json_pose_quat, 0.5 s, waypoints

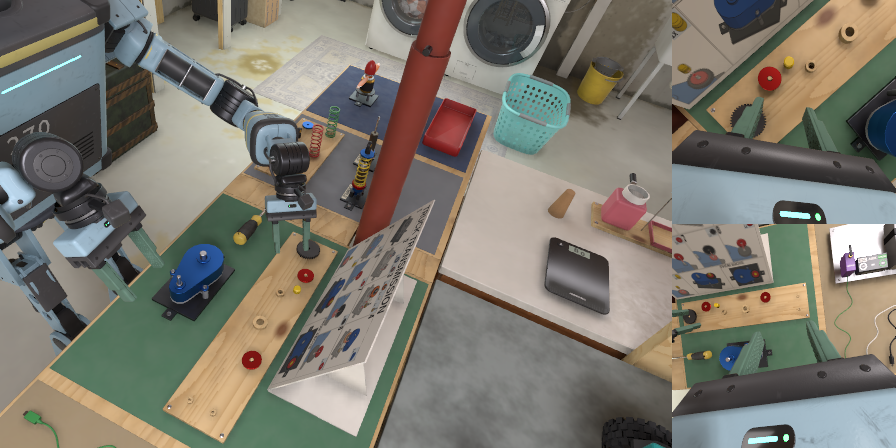R 489 -215 289, 51 4 -86, 8 -100 0, 60. L 588 135 72, 30 -35 -89, -80 -60 -3, 56. Base. Camera 841 -521 884, -17 68 -71, 91 39 16
{"right": {"position": [0.489, -0.215, 0.289], "rotation": [0.009, -0.964, -0.038, -0.263], "gripper": 0.060}, "left": {"position": [0.588, 0.135, 0.072], "rotation": [0.090, 0.867, -0.440, 0.218], "gripper": 0.056}, "base": [0.000, 0.000, 0.000]}

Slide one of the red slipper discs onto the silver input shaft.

{"left": {"position": [0.640, 0.115, 0.060], "rotation": [0.095, 0.902, -0.330, 0.261]}, "base": [0.000, 0.000, -0.001]}
